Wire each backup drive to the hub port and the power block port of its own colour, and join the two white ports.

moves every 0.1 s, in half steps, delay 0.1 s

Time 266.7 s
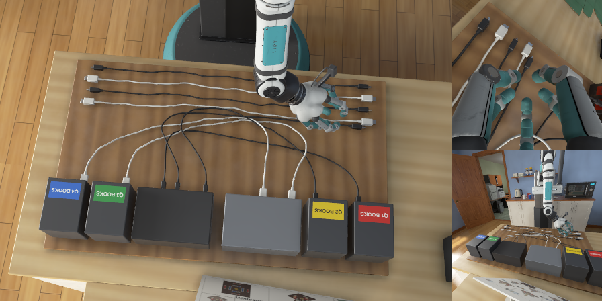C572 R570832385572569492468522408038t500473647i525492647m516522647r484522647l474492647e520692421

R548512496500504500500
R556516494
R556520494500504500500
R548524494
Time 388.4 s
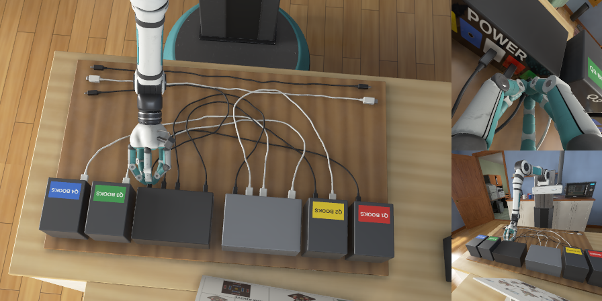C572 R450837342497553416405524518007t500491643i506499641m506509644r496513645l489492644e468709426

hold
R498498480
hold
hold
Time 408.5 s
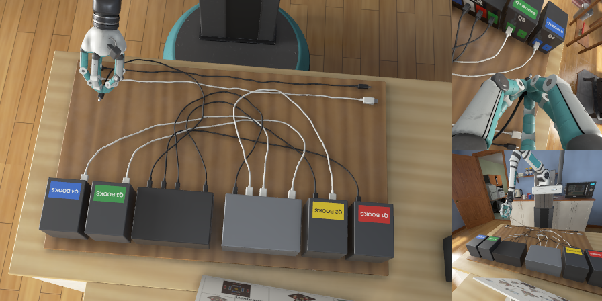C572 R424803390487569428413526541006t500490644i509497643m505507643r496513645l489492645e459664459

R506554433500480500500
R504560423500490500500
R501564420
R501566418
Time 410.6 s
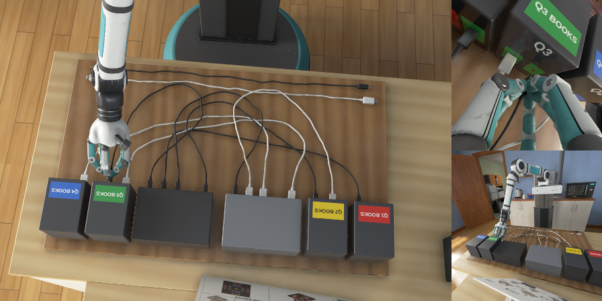C572 R424836347491569428407520531006t500490644i508497643m505507643r496513645l489492645e459704433

R500502490
R500500490
R498500492
R501500494
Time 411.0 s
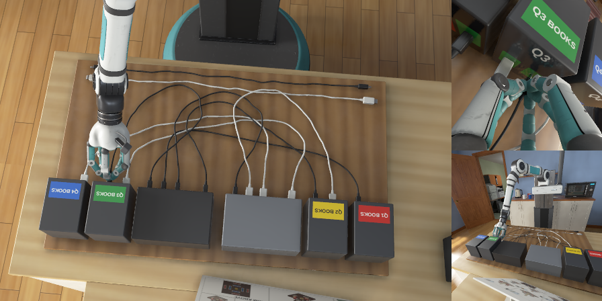C572 R424836345490569428407519531006t500490644i509497643m505507643r496513645l489492645e459705432

R500500492
R500500490
R500502490
R499500488
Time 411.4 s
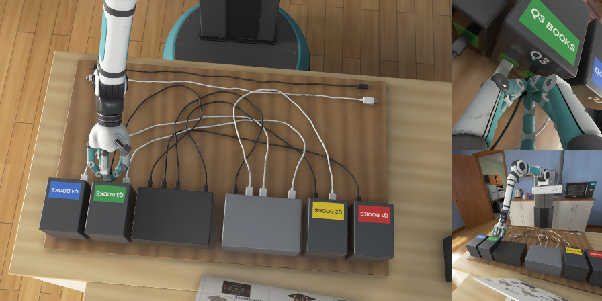C572 R424836344490569428407519531006t500490644i508497643m505507643r496513645l489492645e460706432

hold
Rr508482488
hold
hold
R499498494494498499500t500504497i493502496m496494496r504491495l508505495
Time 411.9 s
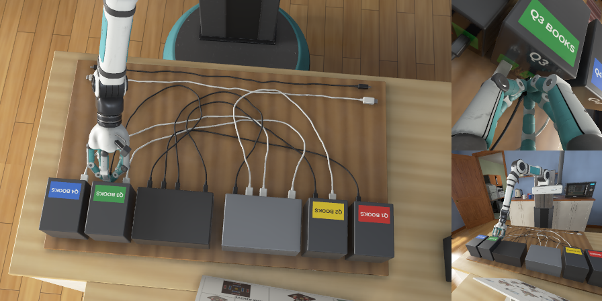C572 R424836344490569428407519531006t500490644i508497643m505507643r495513645l488492645e460706432

R500496498488498501500t500499500i499500500m500499500r500499500l501500500
R500496498486498501500i501500500m500501500r499500500l499500500
R500496498485498499500m500501500
R500494498485498499500t500500499i500500499m500500499r500499499l500500499
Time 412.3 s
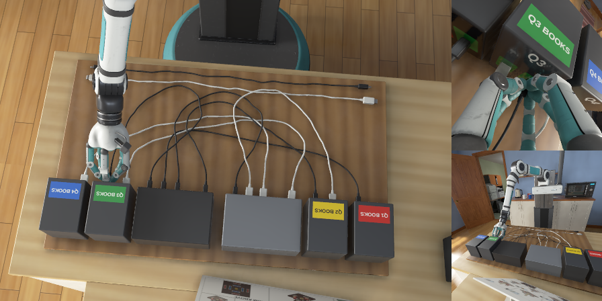C572 R424835343491564423406521528010t500488644i510496644m506509644r494516646l486491646e459707432

R500494500485498499500i500500499m501500499r500500499l500500499
R498494502485498499500t500496500i504499500m503503500r498502499l496499500
R499496504487498499500t500490502i510497502m507509502r493506500l491499501
R501500512487498499500t500489502i511497502m507510503r492505500l491500501
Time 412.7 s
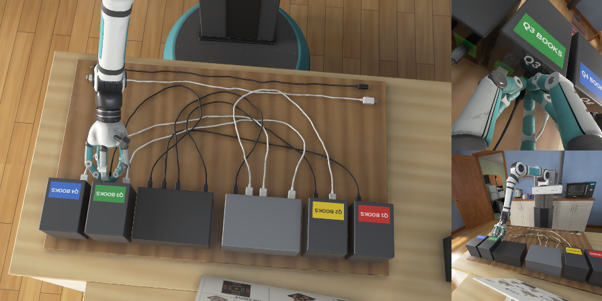C572 R424833343493555417406525525015t500485644i513496644m507510643r493517645l484491645e457709433

R502504520488498501500t500491502i509497502m506508503r494503501l493501501
R503508526492500500500i506498502m504505502
R503512526
R502518520r499500500
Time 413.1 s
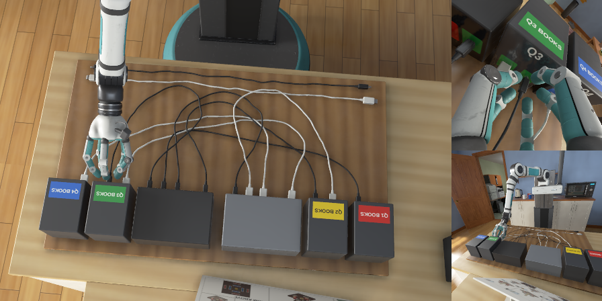C572 R424834347494550414406527522034t500475646i523492646m514520646r486521646l476491646e455711434

R503520512r499500500
R501516506
R500512502
hold
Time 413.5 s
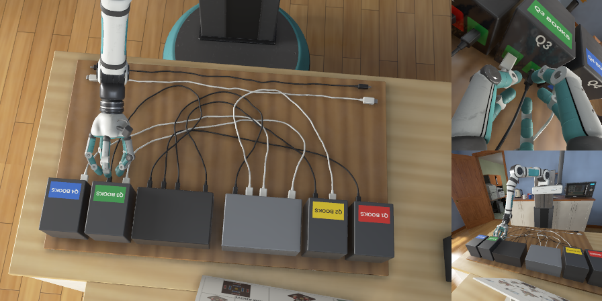C572 R424837349493550414406527522035t500475647i524492647m515520646r485521646l476491646e454713435

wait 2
Rt500503500i496501500m498497500r502498500l502501500
R500502500t500505500i495502500m497496500r503496500l504502500
R500502498t500505500
R501500496t500501500i499501500m500499500r501499500l502501500
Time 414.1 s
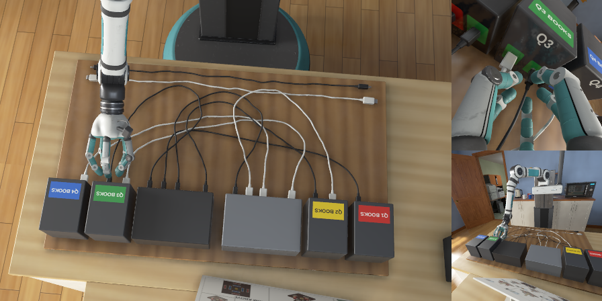C572 R424838349493550414406527522031t500477647i522493647m513519647r486519646l477492646e454714435

R500500492t500504498i493502497m496495497r503495497l505502497
R500500490t500501500i499500500m499499500r500499500l501500500
R500502492t500502499i497501498m498498499r501498499l502501499
R501502494t500506497i492503495m495493496r505493496l508503496
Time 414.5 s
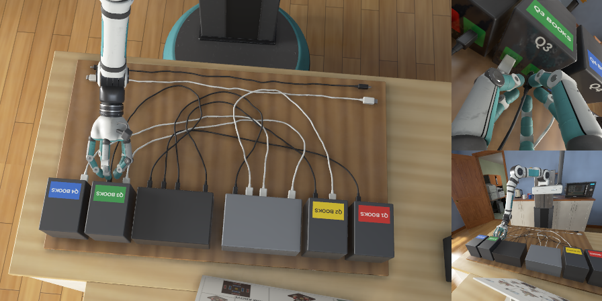C572 R424838347494550414406527522022t500481646i517495646m511515645r489515645l481494645e454715434

R499500496t500511494i484505491m490486491r510487491l516505491
Rt500510495r509488492
Rt500494504i509497505m505506504r496506505l493498505
Rt500492505i511497506m507508505r494509507l491497506
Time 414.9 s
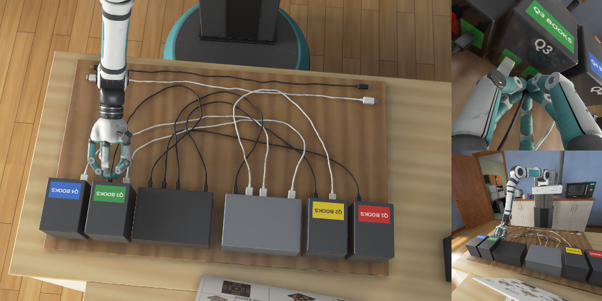C572 R424838346494550414406527522008t500487643i511496642m507510643r493509641l488496642e455715434

Rt500497502i503499503m502502502r498504504l496499503
Rt500505497i494502497m496494497r503496497l505502497
Rt500508496i489503495m493491495r506492495l509503495
R500502502t500500501i500500501m500501501r499501501l500500501
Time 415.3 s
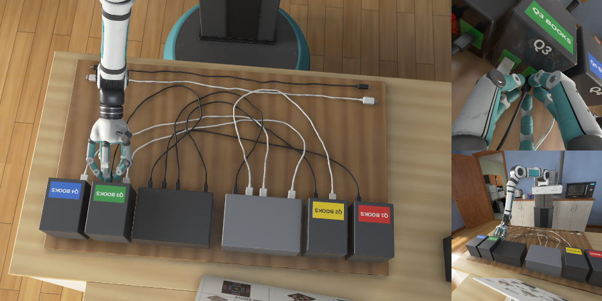C572 R424838346494550414406527522018t500483646i515495646m510513645r490514646l483495646e455715434

Rt500498501i501500501m501501501r500500501l500500501
Rt500508495i488504492m493490493r508489492l513504492
Rt500518488i476508481m485479482r516479481l525508482
Rt500518488i475508480m485480481r516479480l525508481
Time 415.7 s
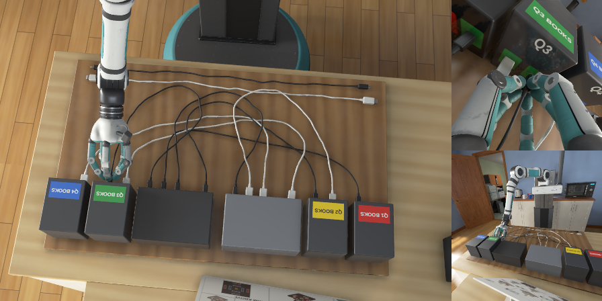C572 R424838346494550414406527522012t500485645i512496644m507510644r492512645l486496645e455715434

Rt500513493i481506487m489485488r511485489l518505489
Rt500515491i478507484m487483485r511485488l520505486
Rt500514492i480507486m488484487r511486489l518504488
Rt500516489i476508482m486481483r513483485l521505484
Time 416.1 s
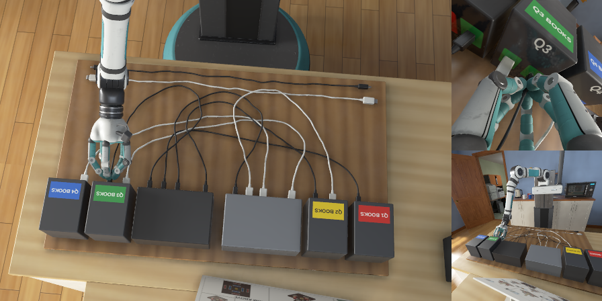C572 R424838346493550414406527523007t500487644i511496644m506508643r494508642l489498643e455715434

R502500498t500519488i474509480m485479480r514481483l524506482
R501500496t500520486i472509478m484478478r515480481l525506480
R501498494
R500498492
R499498488
R501498485
R501498484
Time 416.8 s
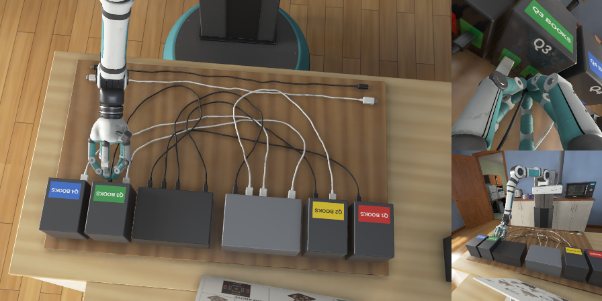C572 R424838346493550414406527523006t500487644i511496644m506508644r494508642l489498643e455715434

R501498484
R501498485
hold
hold
R500498490t500516489i476508481m486481482r513482484l522505483
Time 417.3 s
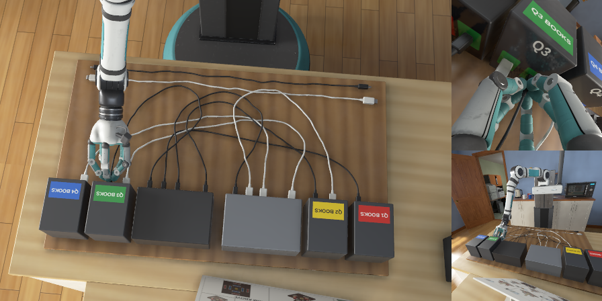C572 R424838345493550414406527523006t500487644i511496644m506508644r494508642l489498643e455715434

R500498492t500502496i493502493m496495493r504496495l506500494
R501500494t500486501i513496501m509512501r492512503l487494502
R502500498t500480503i521493503m513518503r487519505l480492504
R503498503t500480503i523492504m515520504r485521506l479491504
R502500510t500490502i513496503m508511503l486495503
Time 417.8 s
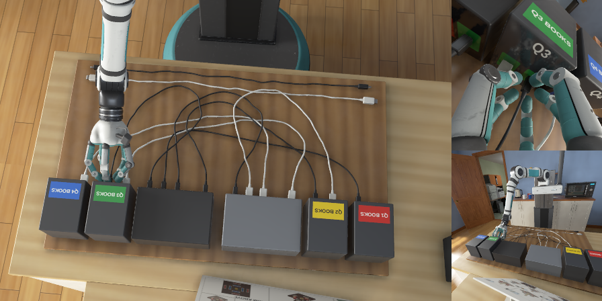C572 R424838344494550414406527522035t500472646i524492645m514520645r486520645l476493645e455715434

R501500514t500498500m503504501r497505501l495498501
R502498518r501500500
R503494522i499500500l501500500
R502490526r501499500
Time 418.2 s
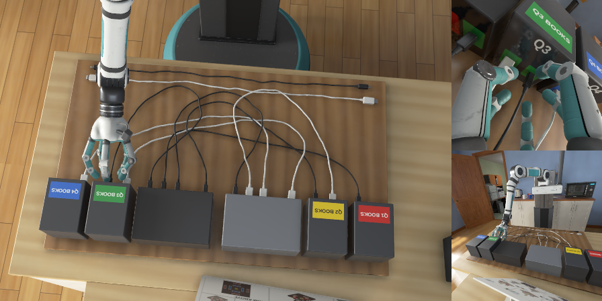C572 R424837347494550414406527522052t500467646i532490647m520527647r480528647l467489647e454714434

R502484528r500499500
R502476528
R502470530
R503464534
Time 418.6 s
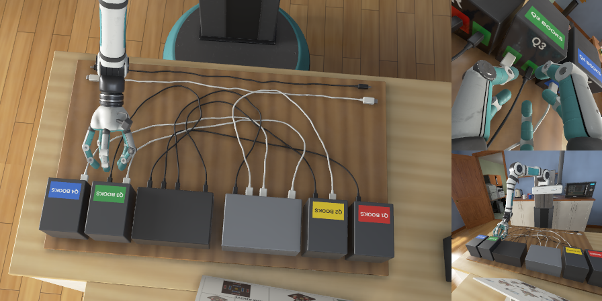C572 R425833353493550413406527522050t500467646i531489647m520527647r481527647l468489647e453709436

R504456538500510500500
R504450540502520500500
R506454540504528499500
R504464538506534499500
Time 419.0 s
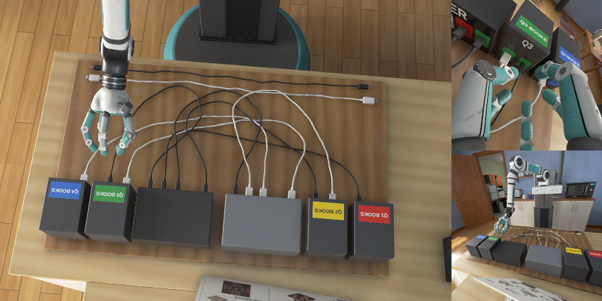C572 R425823361485551415409527532050t500467646i531489647m520527647r481527647l468489647e454697439

R503476542506538499500
R504484548506538499500
R505492552506538499500
R505494552505538497500
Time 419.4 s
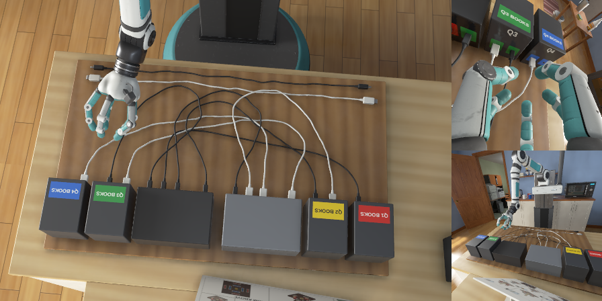C572 R425818371464555424421526556050t500467646i531489647m520527647r481527647l468489647e461686438

R503496553505540497500
R503498551505540497500
R505500550505538497500
R503500551503538497500
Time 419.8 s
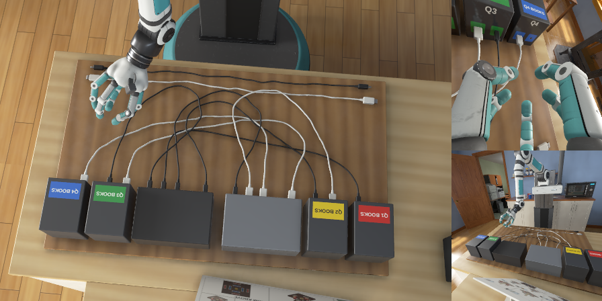C572 R425817382446558440441525577050t500467646i531489647m520527647r481527647l468489647e468681437

R503500551503538497500
R503502551505538495500
R503502551503540495500
R503502551503540495500
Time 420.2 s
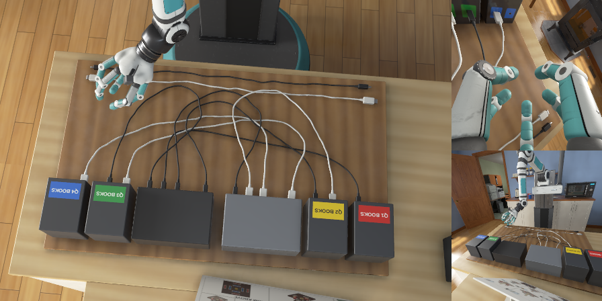C572 R426817394434562458466524591050t500467646i531489647m520527647r481527647l468489647e474679435

R503504551503538495500
R501506551503538495500
R501508551503538495500
R500512549501538494500
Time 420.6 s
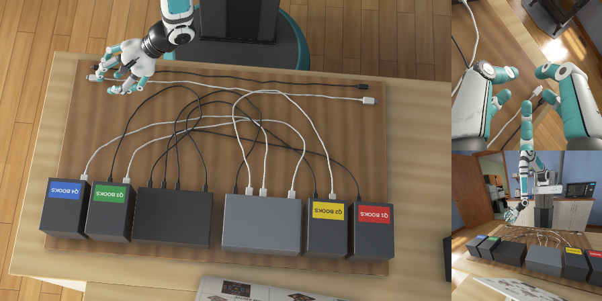C572 R426818405427565479493523597050t500467646i531489647m520527647r481527647l468489647e478677434

R500518549501540494500
R499526545501538494500
R498540531501530496500
R498550519502520498500
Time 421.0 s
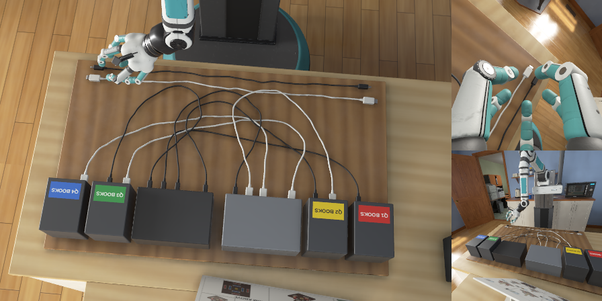C572 R426821414427568498518523596050t500467646i531489647m520527647r481527647l468489647e479679433

R498550509502512498500
R499538504
R498522502
hold
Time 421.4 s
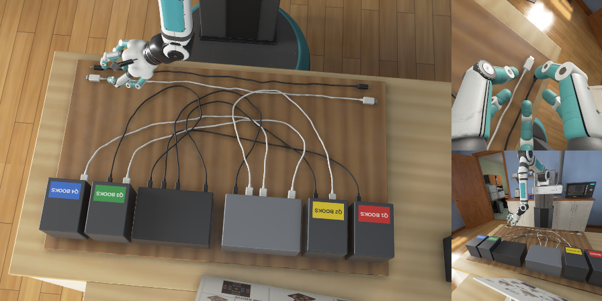C572 R426831417428569506529522593050t500467646i531489647m520527647r481527647l468489647e477687429

hold
hold
R484506503
R466510505498500500500
R449514509
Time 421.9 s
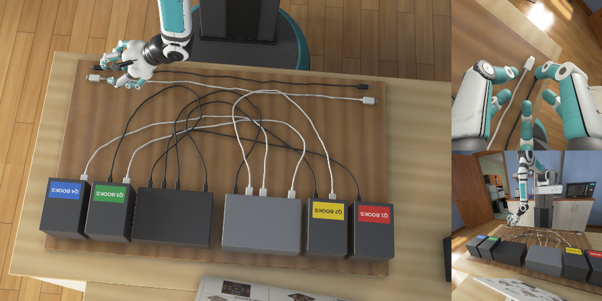C572 R424832417428569506528522593050t500467646i531489647m520527647r481527647l468489647e476688429

R440516509
R440522509498502500500
R448526507
R464530506
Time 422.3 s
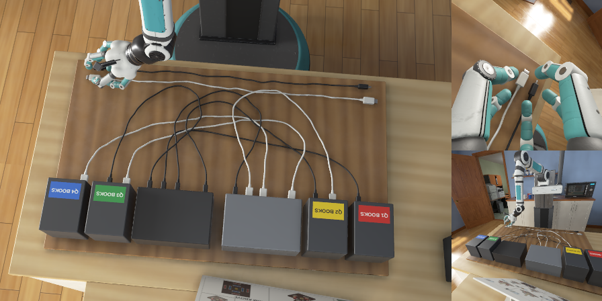C572 R412835419428569506529523593050t500467646i531489647m520527647r481527647l468489647e467692432

R478534505
R488530503
R494522501
R498512502
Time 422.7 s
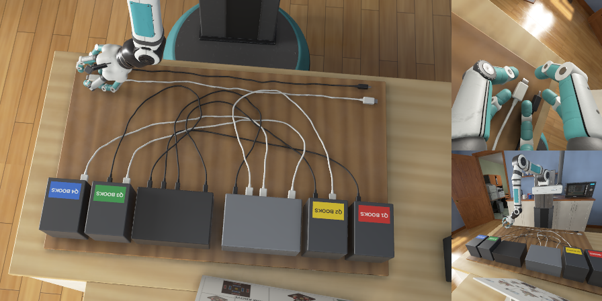C572 R407841419428569506529523593050t500467646i531489647m520527647r481526646l469489646e462699432

Rl498501501
Rr496502502l496501502
Rr495503502l496502502
R500508502t500501501i498501500m499499500r497500502l498502502
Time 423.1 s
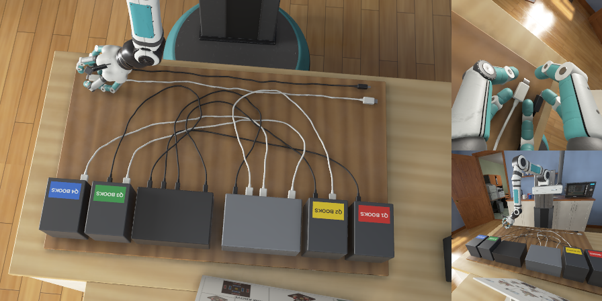C572 R407842419428569505529523593048t500467646i531489647m520527647r484525645l472489646e462699432

R498512502t500505500i494502500m497496500r500497501l502503501
R498514502t500508500i491503500m495493500r502494501l505504501
R498514502t500510500i490504500m494491500r503493501l506504501
R498514502t500511500i494502500m493490500r501495501l504504501
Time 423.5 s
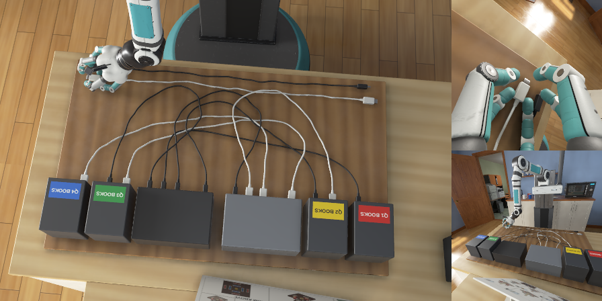C572 R407843419428570505529523593039t500471647i527491647m517524647r487521645l477490646e462700432

R498514502t500505500i494502500m497495500r495502501l495502501
Rt500505500i495502500m497496500l493502501
Rt500502498i495502497m498497497r498495499l502505499
Rt500505497i492503495m495493495r501491497l507506497
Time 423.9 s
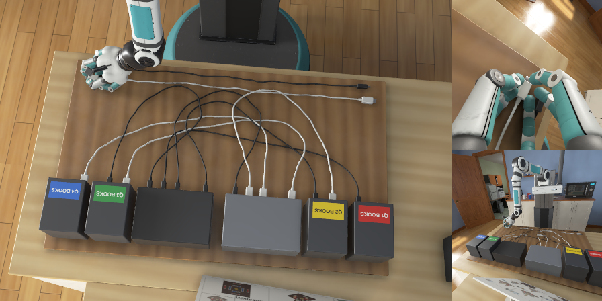C572 R407844419428570505529523593024t500481647i519494647m512516647r492519645l482490645e462701432

Rt500507496i489503493m493491493r504487495l511508495
Rt500506497
Rt500503498l507509495
Rt500499500i500501500m500501500r498493498l503508498
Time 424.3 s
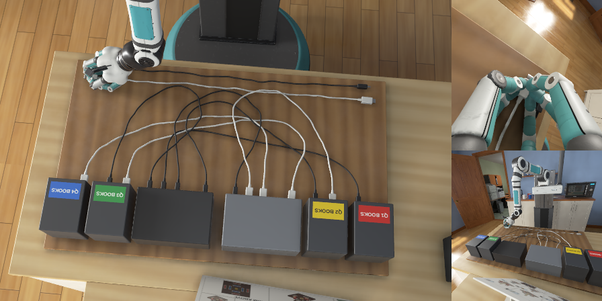C572 R407845419428570505530523593012t500487643i510496642m507509642r496516644l486489644e462702432

Rt500495502i506499503m503505503r494497501l497506501
R500502502
R500492502l498506500
R502478502t500503499i497501498m498498499r499492497l504508497
